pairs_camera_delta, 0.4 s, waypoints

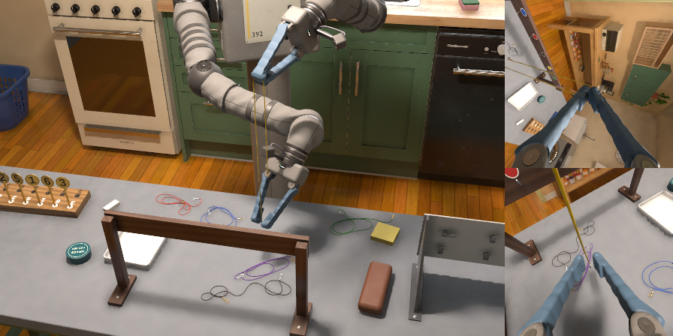R 24 129 1538, -44 90 0, -75 -37 55, 16. L 18 -189 1301, -60 75 -27, -33 -54 -77, 0. Camera 1965, -5 -80 -60

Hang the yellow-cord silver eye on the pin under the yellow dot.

R: position x=-1 y=+0 z=+0 grip=-16 | L: position x=+0 y=+0 z=+0
